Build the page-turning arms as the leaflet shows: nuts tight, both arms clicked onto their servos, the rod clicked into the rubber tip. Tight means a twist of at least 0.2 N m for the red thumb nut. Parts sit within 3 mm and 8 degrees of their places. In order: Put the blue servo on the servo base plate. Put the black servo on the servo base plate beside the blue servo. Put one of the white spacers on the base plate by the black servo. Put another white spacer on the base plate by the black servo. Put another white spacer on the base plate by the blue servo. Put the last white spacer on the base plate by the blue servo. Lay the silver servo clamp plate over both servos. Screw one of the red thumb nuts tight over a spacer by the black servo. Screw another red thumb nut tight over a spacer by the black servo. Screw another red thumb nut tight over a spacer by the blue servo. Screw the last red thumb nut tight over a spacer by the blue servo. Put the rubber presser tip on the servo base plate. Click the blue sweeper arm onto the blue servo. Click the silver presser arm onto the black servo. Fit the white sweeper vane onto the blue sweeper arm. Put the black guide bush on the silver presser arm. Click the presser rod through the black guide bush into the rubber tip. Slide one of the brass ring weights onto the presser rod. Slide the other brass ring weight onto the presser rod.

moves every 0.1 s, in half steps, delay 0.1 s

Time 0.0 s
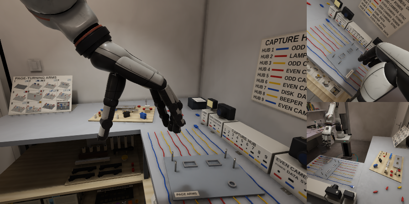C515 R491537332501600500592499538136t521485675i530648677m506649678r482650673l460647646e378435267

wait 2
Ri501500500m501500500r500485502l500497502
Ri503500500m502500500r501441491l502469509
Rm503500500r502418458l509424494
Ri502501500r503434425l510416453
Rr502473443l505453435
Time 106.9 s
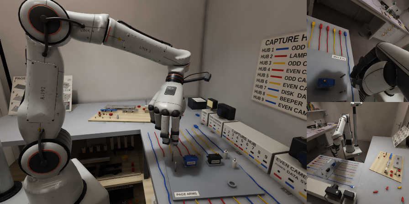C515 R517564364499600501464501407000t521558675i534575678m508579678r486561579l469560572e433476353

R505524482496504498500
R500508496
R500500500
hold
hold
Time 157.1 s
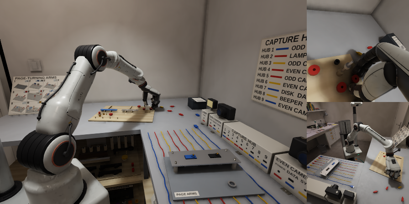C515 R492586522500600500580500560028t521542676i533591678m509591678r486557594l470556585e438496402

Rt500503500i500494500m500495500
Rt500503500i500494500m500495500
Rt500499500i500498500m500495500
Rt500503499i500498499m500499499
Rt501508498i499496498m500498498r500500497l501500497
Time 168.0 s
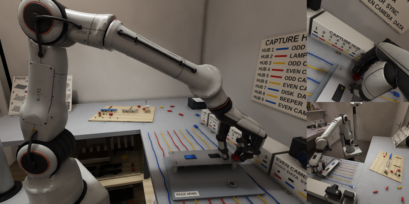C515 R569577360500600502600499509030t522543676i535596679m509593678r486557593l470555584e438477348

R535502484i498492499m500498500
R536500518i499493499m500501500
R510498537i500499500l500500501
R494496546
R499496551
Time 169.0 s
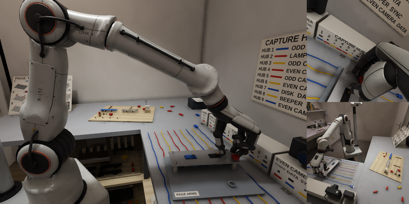C515 R568577366501600502600499508028t522544676i534590678m509596679r486557594l470555585e438477349

R500502430m499492498
R512500450m500492498
R535502484i498492498m500498499
R536500518i499494498m500501500
R510498537i500499500
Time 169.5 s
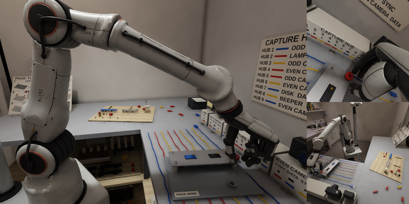C515 R573577356500600502600500508025t522543676i533590678m509589677r486557594l470555585e442478347

R495496545
R499496551
R491496545t505506500i500501500
R465498525t504507499
R458498494t501502500
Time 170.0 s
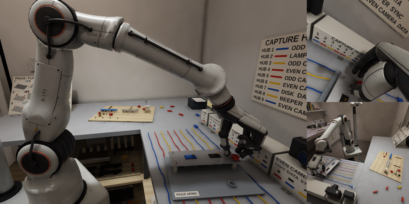C515 R572577367500600502600500508026t522543677i534590678m509590678r486557594l470555585e443478349

R479498462t499500500
R499502441t499499500
R500504430m499491497
R498502443m500492498
R496502469i498491499m500498500
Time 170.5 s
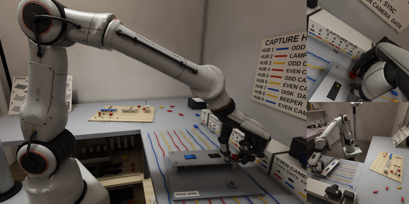C515 R569577356500600502600499509029t522543676i535597679m509590677r486557594l470555585e438477347

Ri499491498m500501500
Ri499493498m500502500
hold
R512500506i500495499
R537500516
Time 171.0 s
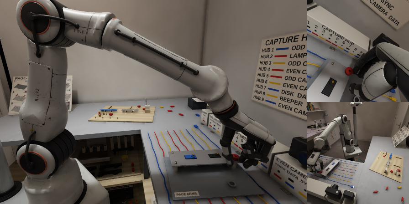C515 R569577354500600502600500508026t522543676i533589678m509590677r486557594l470555585e439477346

R537498528i500499500
R511498539i500502500
R495496545i500504501
R498496553
R491498545t506506500
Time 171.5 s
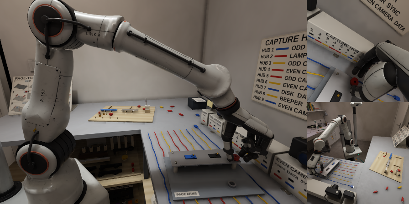C515 R573577363499600502600501508031t518537677i533589678m509590677r486557594l470555585e444478348

R465498525t504507499
R458498494t501502499
R479498462t499499500
R499502441
R500504430m499491498
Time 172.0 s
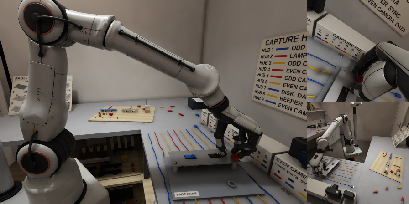C515 R568577363501600502600499509029t522543676i533590678m510598680r486557594l470555585e438477348

R512502450m499492498
R535502484i499492498m500498500
R536500518i499493498m500501500
R510498537i500499500
R495498545
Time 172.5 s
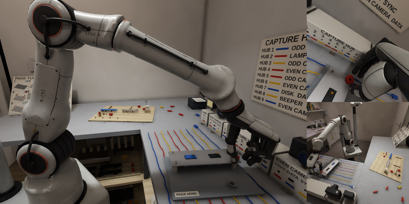C515 R574577358499600502600501508027t520541677i533589677m509589678r486557594l470555585e444478347

R500496549
R492498543t505506499i500501500
R465498525t504508499
R457498496t501503499
R478498464t499500500
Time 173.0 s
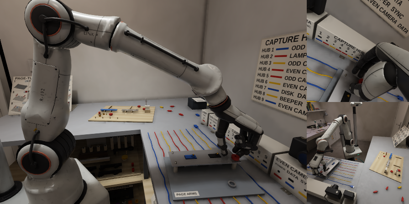C515 R569577368500600502600500508025t522544676i533590678m509591678r486557594l470555585e441477349

R497502440t499498500
R501504428m499491498
R513502448m499491498
R535502484i498491498m500498499
R536500521i499493499m500501500
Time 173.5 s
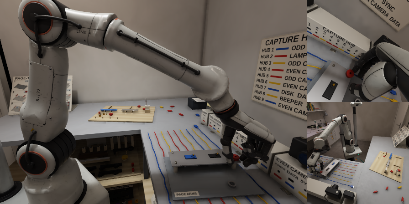C515 R571577355500600502600500508026t521543676i534592678m509588677r486557594l470555585e440477347

R510498537i500499500
R493496544
R499496551t503503500
R491498545t505505499i500501500
R465498525t504507499
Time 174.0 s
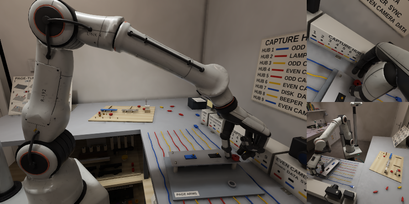C515 R573577367500600502600500508027t521541677i533590678m509589678r486557594l470555585e443478349

R458498494t501502500
R481498463
R497502440t499499500
R500504430m499492497
R512502450m500492498
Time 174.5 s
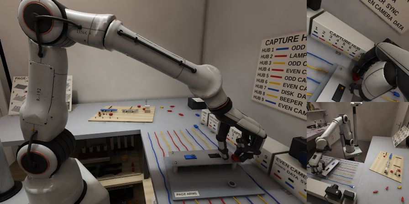C515 R569577360500600502600499509030t522543676i535596679m509592678r486557594l470555585e438477348

R535502484i498491498m500498500
R536500518i499493499m500501501
R510498537i500499500
R495496545
R499496551i500502500
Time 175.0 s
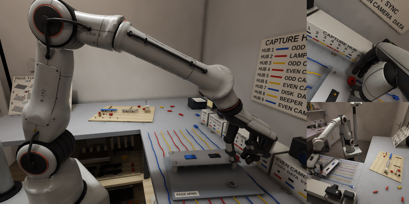C515 R573577360499600502600501508029t518539677i533589678m509590678r486557594l470555585e444478347

R498498530t505506500
R487498486t504507499
R482498466t501503500
R489498478
hold
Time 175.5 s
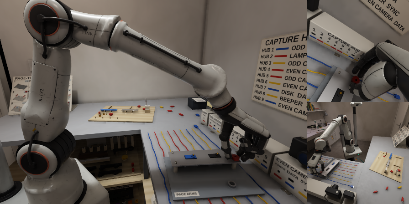C515 R571577362500600502600500508025t523544677i533590678m509590678r486557594l470555585e441477348

R498500499t499499500
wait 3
R498498499
hold
hold
R497498514
R494498529
R482498531
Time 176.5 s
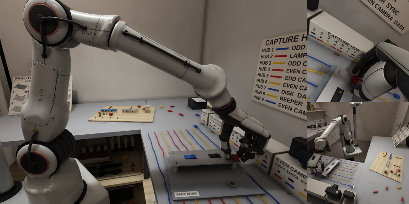C515 R571577362500600502600500508026t522543677i533590678m509590678r486557594l470555585e441477348

R474500520
R482500486m500498499
R496500455m500495498
R500502435m499491497
R503502437m499489496
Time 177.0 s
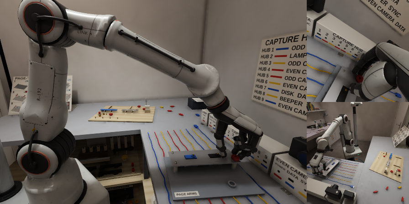C515 R568577363500600502600499509030t522543677i533590678m510598680r486557594l470555585e438477348

R523502464i499493499
R539502502i499491499m500501501
R527498530
R500498540i500500499m500502501
R493496548i500501500m500501500
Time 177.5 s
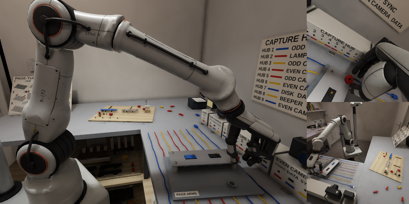C515 R574577358499600502600501508025t519543677i534589678m509589678r486557594l470555585e444478347

R499496551
R479498536t506506499
R456498511
R464498477t500501500
R490498450
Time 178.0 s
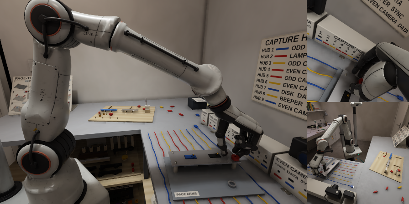C515 R569577367500600502600500508026t522543676i534590678m509592678r486557594l470555585e439477349

R501502433t499499500m499492498
R503502437m499489497
R523502464
R539502502i498491498m500500499
R527498530m500502500
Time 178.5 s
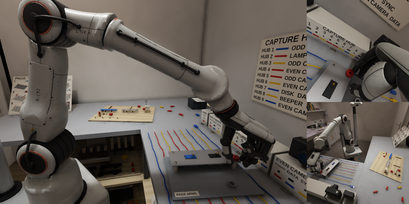C515 R572577355500600502600500508026t521542677i534591678m509588677r486557594l470555585e443478347

R500498540i500499500
R493496548t502501500i500501500m500501501
R500496549
R480498535t505507499
R456498511
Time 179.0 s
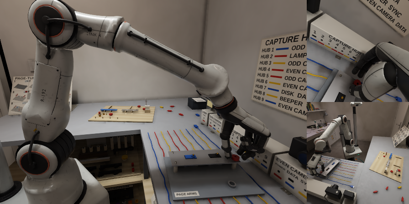C515 R573577366500600502600500508029t520540677i533590678m509591678r486557594l470555585e443478349

R464498477t500501500
R490498450t499499500
R501504433m499492497
R503502437m499489496
R525502461m500492497
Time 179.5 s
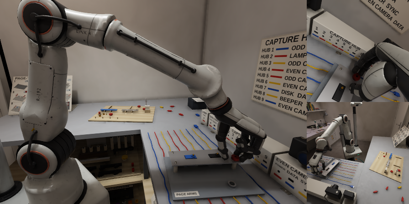C515 R568577360500600502600499509030t522543676i535594679m509594679r486557594l470555585e438477347

R540502500i498491498m500499500
R525500531m500502501
R500496540i500499500
R493496548i500501500
R500498547t508504500
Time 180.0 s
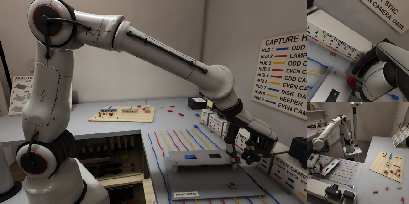C515 R573577360499600502600501508029t515539677i533589678m509589677r486557594l470555585e444478347

R495498511t506507499
R481500472t501503500
R482498469t499500500
hold
hold
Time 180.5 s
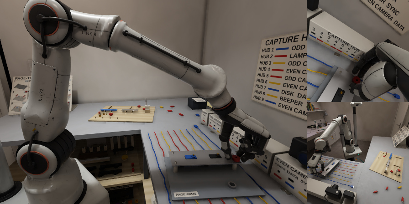C515 R571577361500600502600500508025t522543677i533590678m509589678r486557594l470555585e441477348

hold
R497502496t499501500
R496506494t500503499m500499500r500500499l501500499
R496506494t500501500m500500501r499500500l501500500
Rt500503500m500499500l500500499
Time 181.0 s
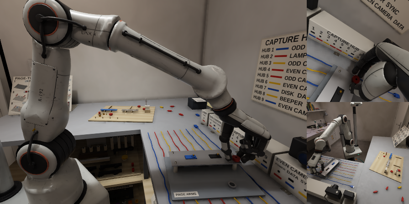C515 R571577361500600502600500508024t522544676i533590678m509589678r486557594l470555585e441477348

R498504499t499507499i500498500m500497499r500500496l500501497
Rt498499501i500500501m500501500r501500500l500500501
Rt498500500i501499500m500498500r500500502l501500501
Rt499498500i500495500m500496500
Ri500495500m500495500
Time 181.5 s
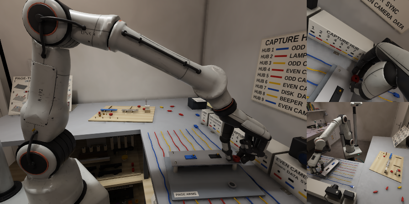C515 R571577360500600502600500508020t523546676i534588678m509587678r486557594l470555584e441477348

Ri500499500m500496500
Rt500510497i499496498m500497498r500500498l500500499
Rt501522493i498491496m500492496r500500496l500500496
Rt502531489i498486495m499488494r500500496l501500496
Rm499487494r500500496l501501496
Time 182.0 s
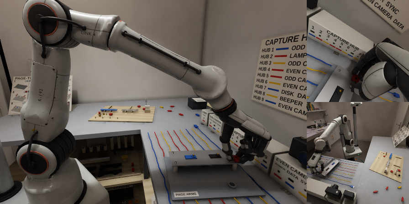C515 R571578360500600502600500508015t522548675i533586677m509584677r486557591l470556582e441477348

Rr500500496l501501496
Ri497486495r500501496
Rr500501496l500501497
R500502500500502500500r500501496l500501497
R498504499500516500500
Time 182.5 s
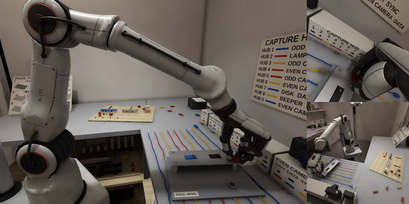C515 R571578360500600502600500508014t522549675i534585677m509584677r486558584l470557576e441477348

R498504499499532502500r500501497l500501497
R498504499499540502500
R499504497497540501500t506527490r499502498l500501498
R499504497497538501500
R500504496497526501500
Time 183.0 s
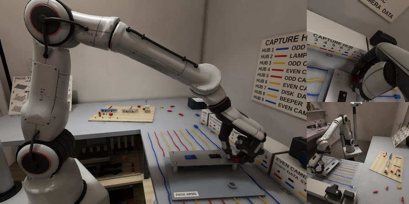C515 R571578361500600503597501475014t519549675i534585677m509585677r486560580l469559572e441477350

Rt508528490m499486494r500502499
hold
hold
R498504495500528500500
R498504495499554502500t509528490
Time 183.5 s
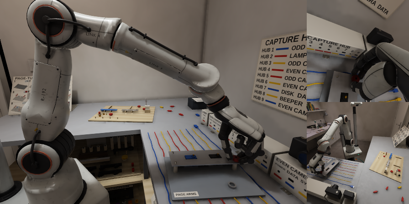C515 R571578361500600502595501469014t519549675i534585677m508585677r486561580l469559572e441477350

R499502497497562501500
R503502499497542501500t510528489i496485494m500492496
R503502499497518501500
hold
Rt513529489i497485495
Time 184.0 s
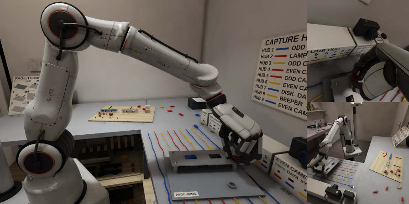C515 R570578360500600502579501438013t518549675i534585677m508581676r486561580l469559572e446479353

R502502496500504500500
R502502496500534500500
R502502496499570502500
R501502498497562501500
R499502497497530501500
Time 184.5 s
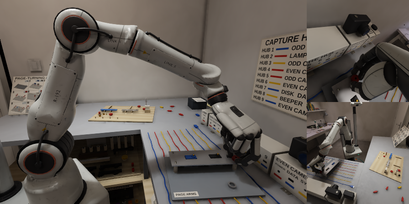C515 R571578361501600502553502415013t520549675i535584677m508583676r486561580l469559572e453482357

hold
Rt512529489m500489496
Rt512526491i496487495m500490496
R498500495t505512496i498494498m500495498
R498496495t500499500i500501500m500500499
R498494495499504502500m500501500
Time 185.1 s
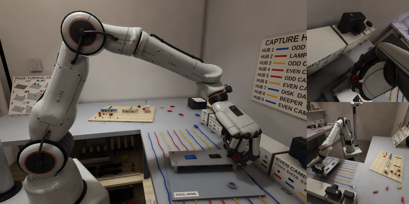C515 R571578361501600502551501414015t520548675i535584677m508583676r486561580l469559572e454482357

Rt500499500i500502500m500502500
Rt500500499i500502500m500503501
Rt500498499i500504500m500504500
Rt501495500i499506500m500506501r500497504l501498505
Rt502494501m500506501r500496506l500498504
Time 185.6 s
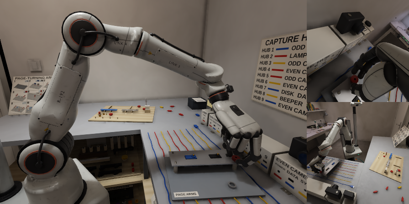C515 R571577360500600502550502413023t519544675i535589677m508587676r486561580l469559572e454482357

R498498499t502497501m501504501r500498509l501498508
R498482499t501498501i499502501m501503501r500499507l501499504
R497460501r500500506
R488450519500496500500l500500502
R473456544500490500500r500500503
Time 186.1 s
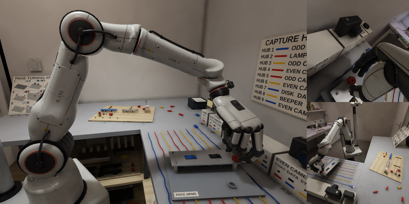C515 R571572361500600502550501414034t521539677i534594678m509594678r486557591l469556580e453482357

R462466566500486500500l500500502
R455478576500484500500l501500502
R452488581499484502500l501500502
R449492586501482503500l501500502
R447496590502480501500
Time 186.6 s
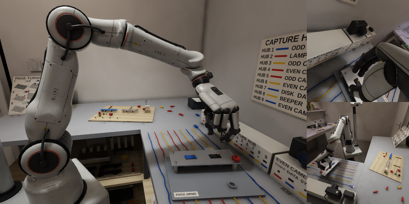C515 R559565380500600501562501421034t521538677i533594678m509594678r486557594l470556584e444479358

R445498589502480501500
R445500589502480501500
R446500592502482501500
R448500593501482503500
R446502592501480503500
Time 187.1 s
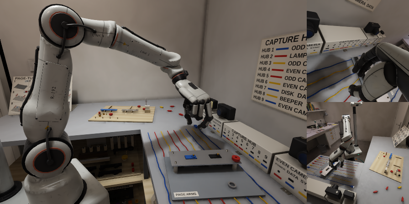C515 R545565405501600500575500434034t521538677i533594678m509594678r486557594l470556584e437477360

R447502590502480501500
R445500593504480502500
R446500592503480504500
R446500592501480503500
R448500593502480501500
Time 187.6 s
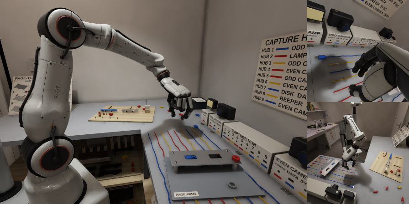C515 R530565431500600500586500449034t521538677i533594678m509594678r486557594l470556584e434478364

R448500593502480501500
R447500590504480502500
R447500590504480502500
R448500593502480501500
R447500594502480501500
